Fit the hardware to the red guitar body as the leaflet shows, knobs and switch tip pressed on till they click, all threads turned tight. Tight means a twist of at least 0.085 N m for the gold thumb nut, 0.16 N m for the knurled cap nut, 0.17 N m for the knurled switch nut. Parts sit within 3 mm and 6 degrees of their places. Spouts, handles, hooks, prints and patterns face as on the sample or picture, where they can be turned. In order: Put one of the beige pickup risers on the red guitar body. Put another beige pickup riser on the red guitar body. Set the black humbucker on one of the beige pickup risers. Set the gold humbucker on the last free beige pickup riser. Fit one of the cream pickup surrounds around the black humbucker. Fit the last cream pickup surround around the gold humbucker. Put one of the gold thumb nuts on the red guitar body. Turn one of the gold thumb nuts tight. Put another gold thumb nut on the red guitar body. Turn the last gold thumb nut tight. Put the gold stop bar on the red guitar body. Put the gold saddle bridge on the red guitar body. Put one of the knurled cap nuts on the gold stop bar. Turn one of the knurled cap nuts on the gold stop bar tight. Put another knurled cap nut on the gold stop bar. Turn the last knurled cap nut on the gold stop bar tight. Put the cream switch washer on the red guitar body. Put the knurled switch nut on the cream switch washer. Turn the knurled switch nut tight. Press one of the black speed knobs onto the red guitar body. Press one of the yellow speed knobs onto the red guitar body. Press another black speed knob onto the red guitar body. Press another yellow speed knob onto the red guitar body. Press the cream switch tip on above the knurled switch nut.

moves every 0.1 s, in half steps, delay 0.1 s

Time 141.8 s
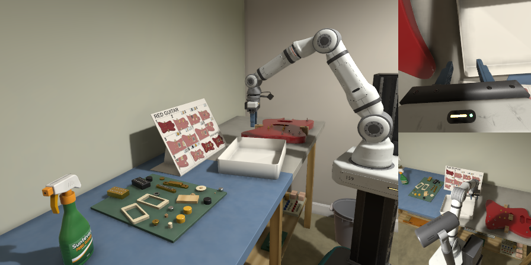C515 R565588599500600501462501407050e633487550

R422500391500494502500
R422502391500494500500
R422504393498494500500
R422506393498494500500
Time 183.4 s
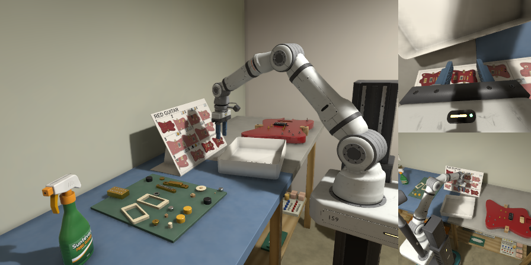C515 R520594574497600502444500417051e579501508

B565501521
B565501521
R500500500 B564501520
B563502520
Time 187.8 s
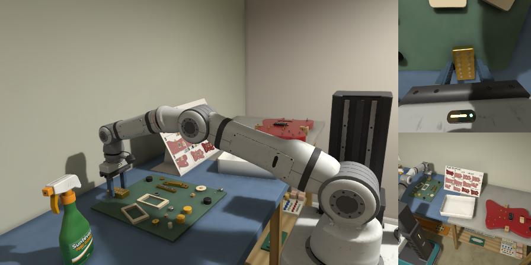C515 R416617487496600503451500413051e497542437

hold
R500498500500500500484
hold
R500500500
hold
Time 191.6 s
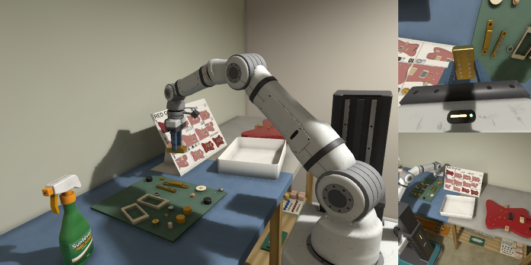C515 R472588523495600501470500405042e532508451

B476500493
B473501492
B471501493
B468501494
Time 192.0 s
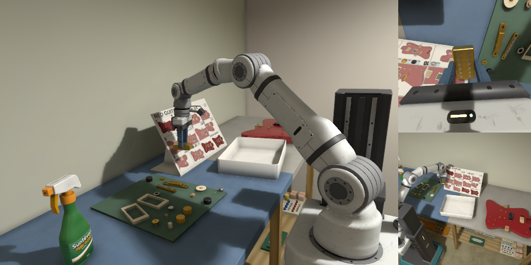C515 R479588532495600501468500405042e538508460

B465501495
B463501495
B460502495
B458502495
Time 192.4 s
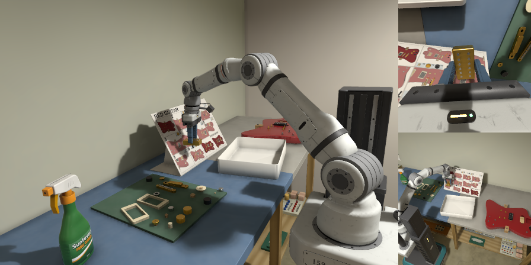C515 R489588546495600501466500406042e547508473

B455502495
B454502496
B451502496
B450502496
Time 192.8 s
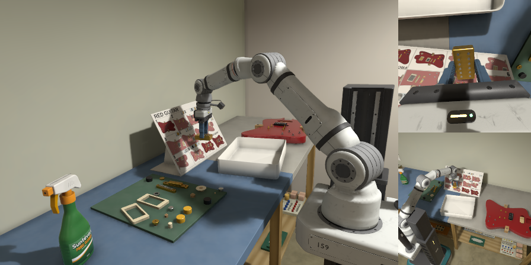C515 R502588564495600502464500407042e558508489

B448502496
B447502495
B446502495
B445502495
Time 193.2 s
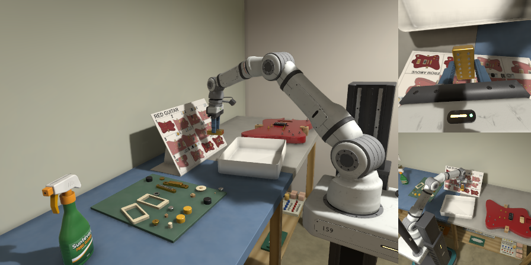C515 R518588584495600502461500408042e572508507

B444502495
B443503495
B443503495
B442503496
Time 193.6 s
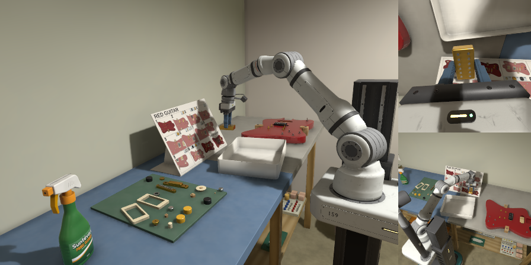C515 R536588605495600502459500409042e587508527

B442503497
B442503497
B443503497
B443503497
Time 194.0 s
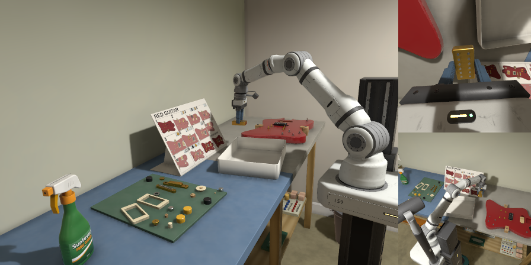C515 R554588626495600502456499410042e603508547

B444503497
B444503497
B445503497
B446503498
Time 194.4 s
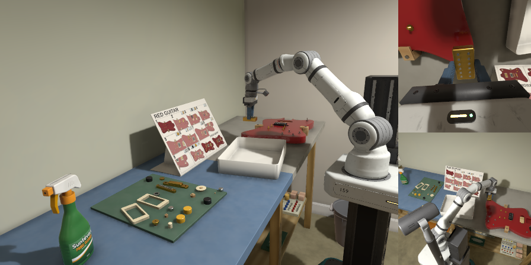C515 R573588646495600502454500411042e620508566

B448503498
B450503499
B451503500
B453504500
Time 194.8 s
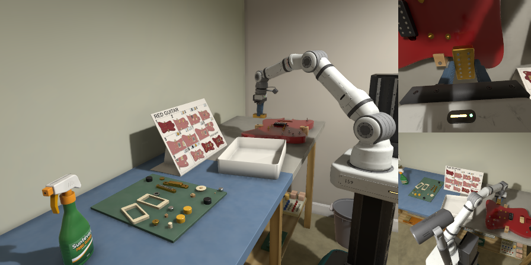C515 R591588665495600502451499413042e636508583

B455504500
B457504502
B459504504
B462504505
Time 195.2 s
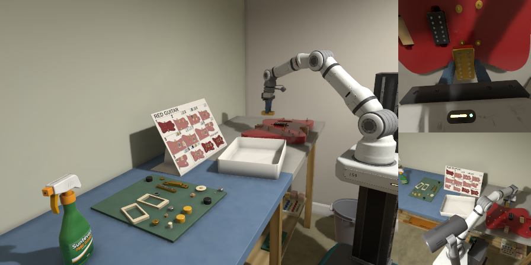C515 R608588681495600502449499414042e650508597

B465504505
B467504506
B470504507
B473505508
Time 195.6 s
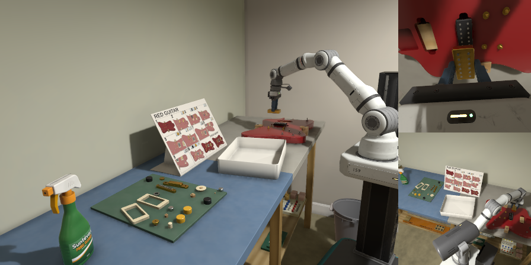C515 R620588693495600502447499415042e661508609

B476505507
B478505507
B481505507
B484505506
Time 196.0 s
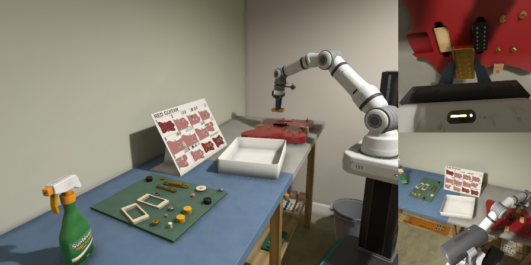C515 R628588700495600502447499415042e668508616

B488505506
B491505505
hold
hold
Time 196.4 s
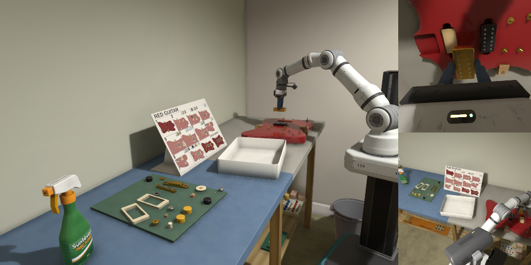C515 R632588703495600502447499415042e672508619

hold
hold
hold
R513508507 B500500500
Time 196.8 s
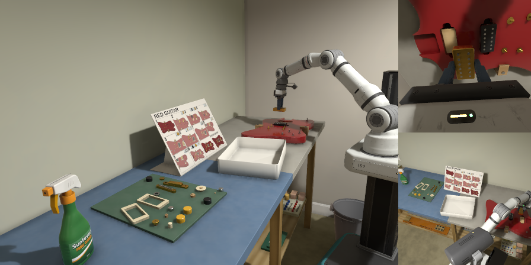C515 R631588703495600502447500415042e672508619

R527520512
R542534521
R550542524
R542542521
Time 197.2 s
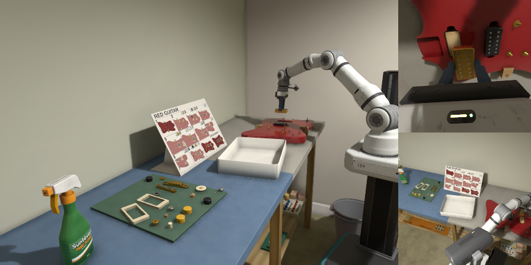C515 R636592705495600502447500415042e674510621

R527534512502498500500
R512520505
hold
hold
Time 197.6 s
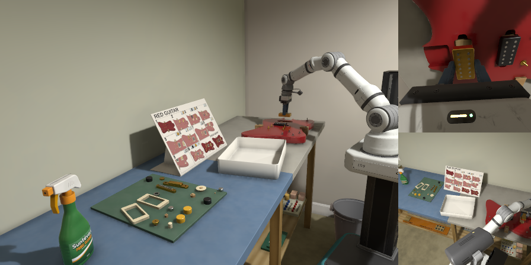C515 R642599708495600503448500415042e676512624

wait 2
R500498500
R500504500
R500514500
R500526500
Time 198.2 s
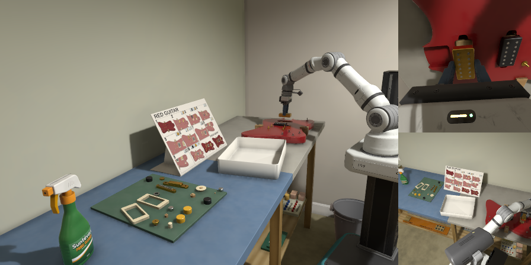C515 R643600709495600503448500415042e676512624

R500532500
R500532498
R500528498
R500520498
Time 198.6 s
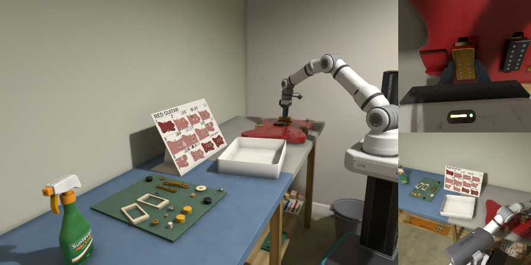C515 R643606708495600503448500415042e676514625

hold
R500500500
hold
hold
R500504500
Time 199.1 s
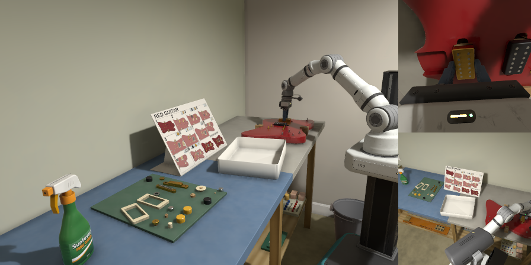C515 R643609708495600503448500415042e675514626

R500508500
R500508500
R500502500500500500510
R500500500500500500505
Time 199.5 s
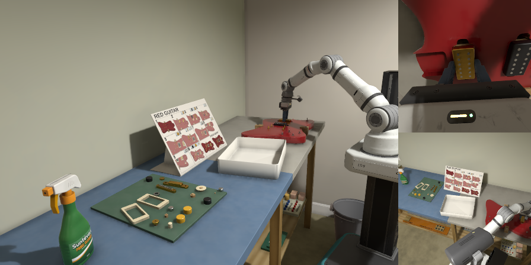C515 R643610709495600503448500415042e675515626

hold
hold
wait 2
R500480498
R498460494
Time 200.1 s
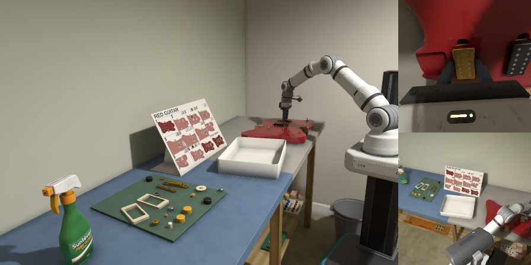C515 R643610709495600503448500415047e675515626

R482442477500502500500
R463442455498504498500
R439448430498504498500
R425460411500504498517
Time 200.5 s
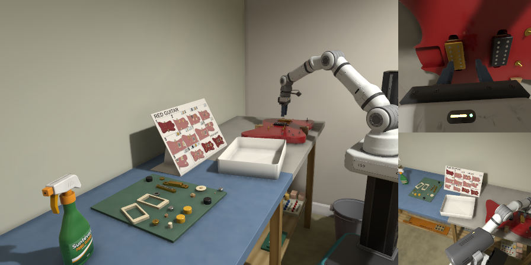C515 R638599703496600502446500416047e675510621

R419470402500504500500
R416476398498504500500
R417482400498506498500
R415486400498506498500
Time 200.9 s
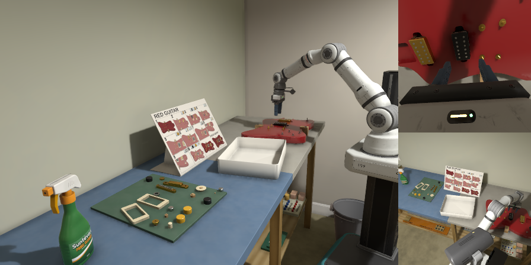C515 R621593683496600502444500417064e669501609

R414488398
R416488398498504500500
R416492398498504500500
R415496400498504500500
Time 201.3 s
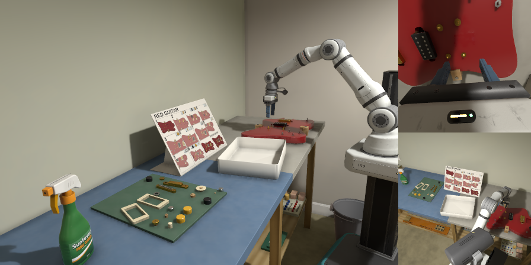C515 R603590662498600502441500419064e663496598

R414502398498504498500
R414504398498506498500
R414508398
R417510400498504500500
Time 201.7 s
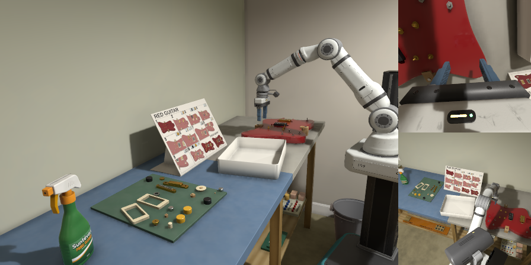C515 R586591642499600501438500422064e655495589

R417514400498504500500
R417514400498506500500
R417516400
R417516400498504500500
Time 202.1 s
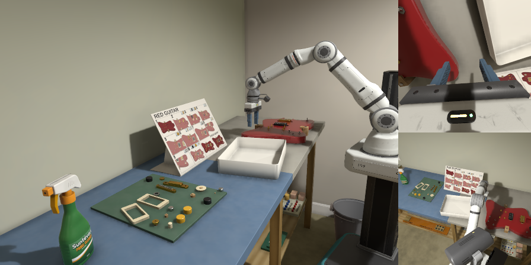C515 R568594621499600501435500424064e646498582

R421516405500504500500
R428514413500504500500
R443512430498504500500
R458508449
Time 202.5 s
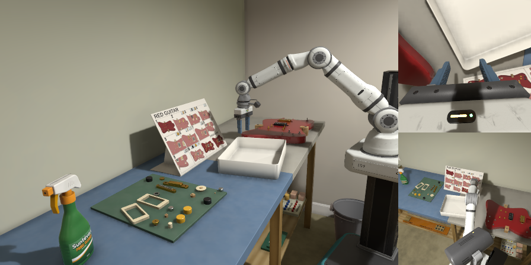C515 R553597602500600501434500425064e636504574

R476504474
R491500491500500500500
hold
hold
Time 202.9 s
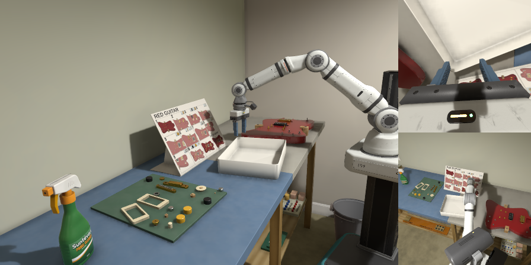C515 R548598597500600500433500426064e632507571

hold
hold
B501500500
B505500501
B511500502
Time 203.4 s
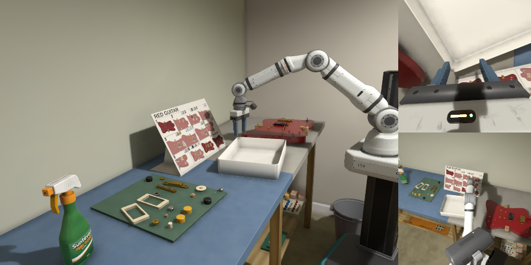C515 R548597597500600500433500426064e632507571

B517500504
B522500506
B527500508
B533500510
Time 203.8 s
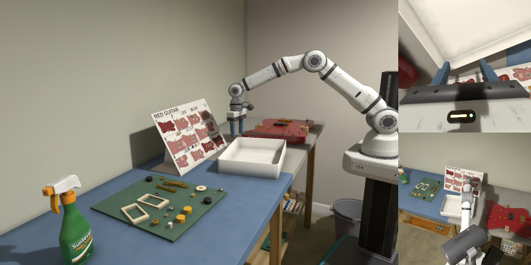C515 R543597591500600500433500426064e628507567

B538501511
B542501512
B545501511
B549501511
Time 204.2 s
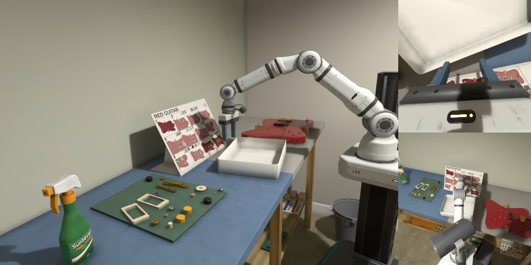C515 R530597576500600500435500424064e617507555

B552501512
B555501512
B556501513
B557502513
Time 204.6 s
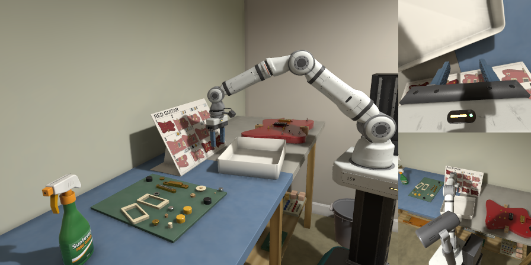C515 R515597556500600500437500422064e602507537

B557502513
B557502512
B556502510
B555502509
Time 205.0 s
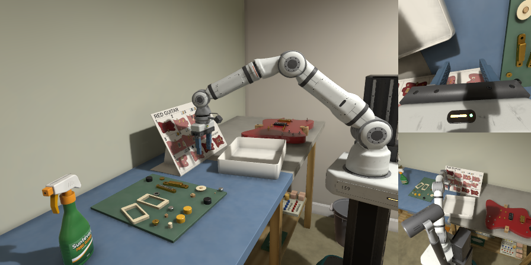C515 R498597532500600500440500420064e586507517

B553502508
B550502506
B546502505
B542502503
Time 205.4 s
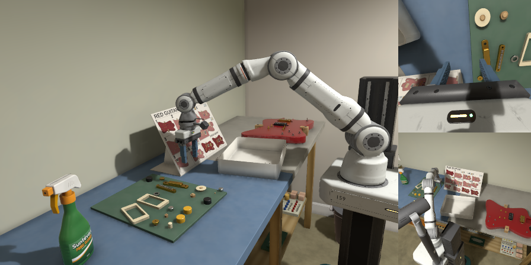C515 R483598510500600500443500418064e571507498

R502500502 B539503501
B534503500
B528503499
B523503497
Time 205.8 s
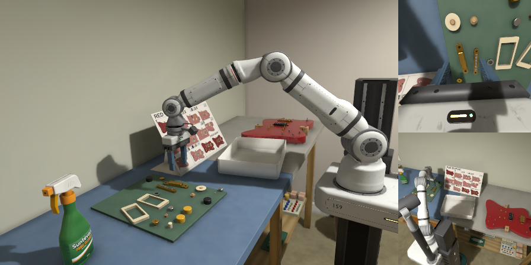C515 R473598494500600500445500416064e561507483

B518503496
B511503496
B505503496
hold
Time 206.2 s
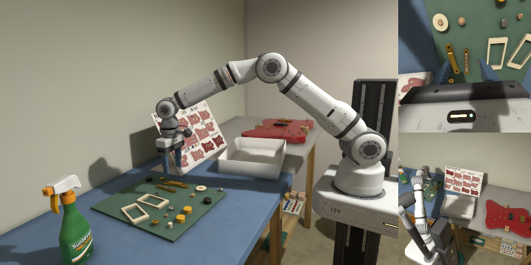C515 R469598489500600500445500416064e556507477

hold
hold
R487506487 B500500500
R474512472
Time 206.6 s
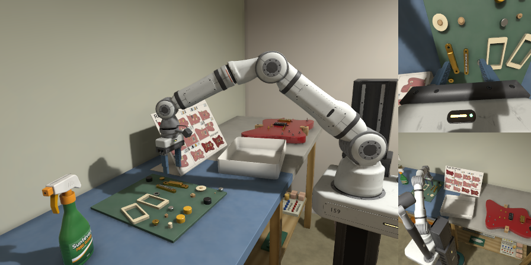C515 R469598489500600500445500416064e556507476

R452524451
R440530440500502500500
R435538436
R439544438
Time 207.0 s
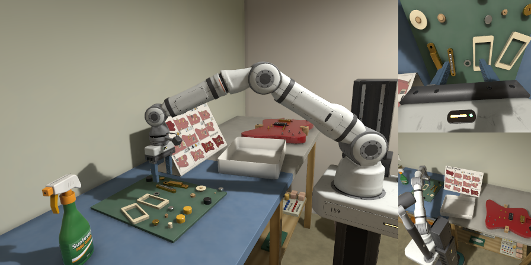C515 R459602479500600500445500417064e549515473

R457544455
R474540474
R489524491
hold
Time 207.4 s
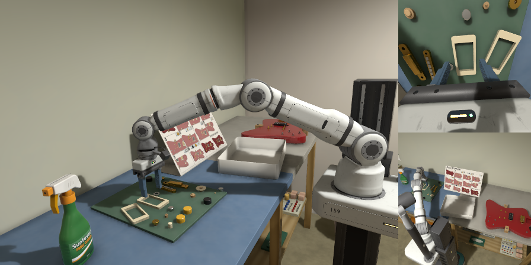C515 R451611471500600500445500417064e541528468

hold
R502498502500502500500
hold
hold
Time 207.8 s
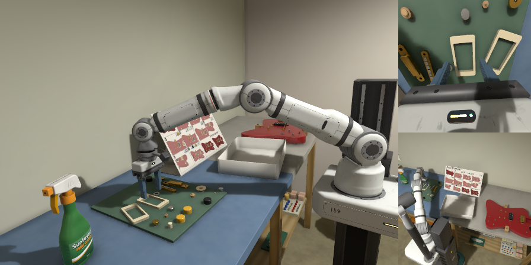C515 R451611471500600500444500417064e541529468

R500510500
R502522500
R502536500
R500540502
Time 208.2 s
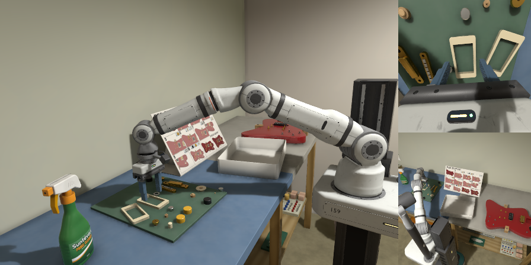C515 R451614471500600500444500417064e541529468

R500536502
R500524500
R500512500
R500504500
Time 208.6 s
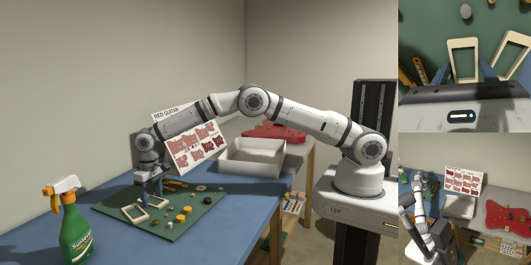C515 R451620471500600500444500417064e539532468

hold
hold
R500504500500500500487
hold
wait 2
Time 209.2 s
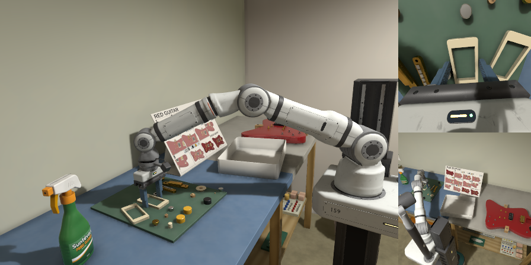C515 R451620471500600500444500417058e539532468

hold
hold
R500504500500500500495
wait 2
R502486500
R504466502
R513440519
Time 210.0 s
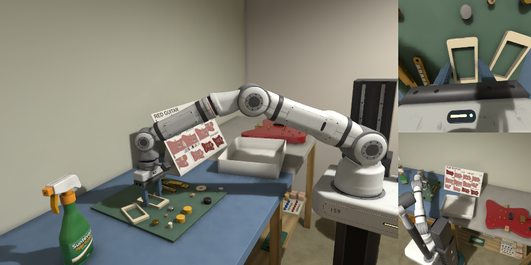C515 R451619471500600500444500417055e540532468

R529430540500498500500
R549432569
R564442586500496500500
R573450599
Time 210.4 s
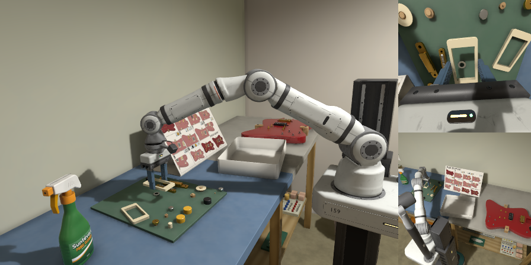C515 R458606481500600500445500417055e546521472

R575458601
R576464603500498498500
R576466603500496498500
R576468603502496498500
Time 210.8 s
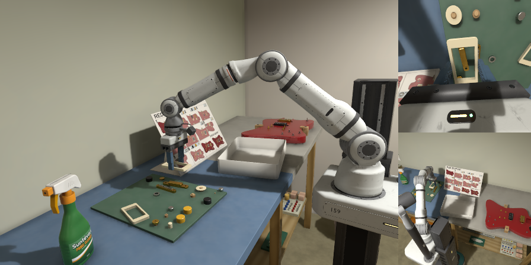C515 R474598501500600499447499415055e558507481

R578470603502496500500
R578474603
R578476605500498500500
R576480605500496498500
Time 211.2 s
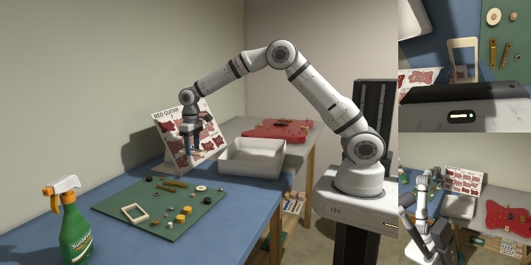C515 R490592522499600500449500414055e569498489

R576484605
R578488607502496498500
R578492607
R578498605500498500500
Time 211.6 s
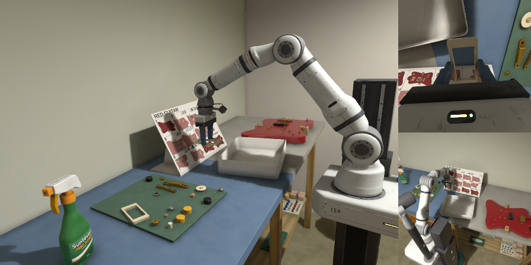C515 R506589544500600500451500413055e578494497

R578504605500498500500
R578508607500496500500
R578508607
R578510605502496500500
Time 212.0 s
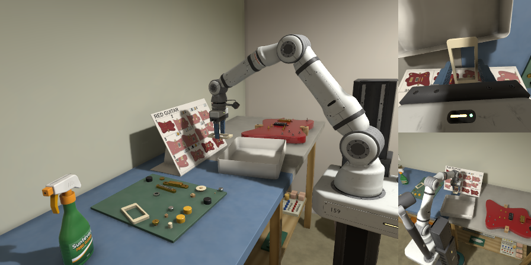C515 R522590565500600499453499412055e584494506

R578512605
R578514605502496500500
R578514607
R578514607500498498500
